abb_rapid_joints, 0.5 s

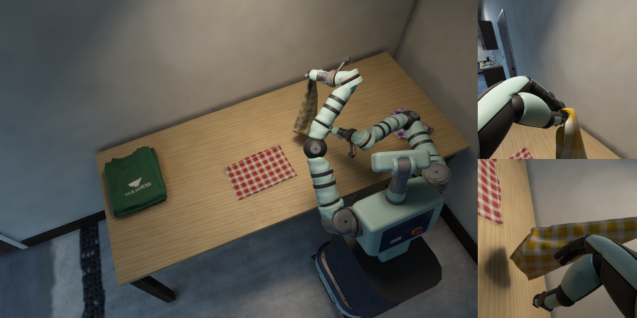R joints 95 41 -56 125 72 -115 87, 521 3 1012, 53 -14 -84, 71 61 34, 60, tips 12 3 105, 18 76 105, 3 76 105. L joints 135 31 -59 55 88 -139 163, 655 86 1323, 73 -5 -68, -30 -92 -26, 0, tips 11 -35 105, 19 -40 105, 4 -39 106. Torso joints 151. Base. Camera -220 658 2394, 50 -12 -86, -38 -92 -9
T_ROB_R: MoveAbsJ [95.3,41.1,-56.5,124.7,71.9,-114.5,86.5], vmax, fine, tool0;
T_ROB_R: g_MoveTo 60.0;
T_ROB_R: Set_thumb [12.4,3.2,104.5];
T_ROB_R: Set_index [18.1,75.7,105.0];
T_ROB_R: Set_middle [3.0,75.8,105.4];
T_ROB_L: MoveAbsJ [134.9,31.2,-59.3,54.9,87.7,-139.1,162.9], vmax, fine, tool0;
T_ROB_L: g_MoveTo 0.0;
T_ROB_L: Set_thumb [11.1,-35.1,105.1];
T_ROB_L: Set_index [18.7,-40.3,104.9];
T_ROB_L: Set_middle [4.0,-39.0,105.9];
Set_torso [150.7];
Set_base [0.0,0.0,0.0];

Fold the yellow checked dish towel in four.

T_ROB_R: MoveAbsJ [101.5,29.6,-66.4,116.5,70.0,-121.4,80.0], vmax, fine, tool0;
T_ROB_R: g_MoveTo 60.4;
T_ROB_R: Set_thumb [12.5,3.1,104.5];
T_ROB_R: Set_index [18.1,75.9,104.9];
T_ROB_R: Set_middle [3.1,76.0,105.4];
T_ROB_L: Set_thumb [16.8,-68.5,87.2];
T_ROB_L: Set_index [13.8,-18.5,92.7];
T_ROB_L: Set_middle [4.3,-27.0,98.4];
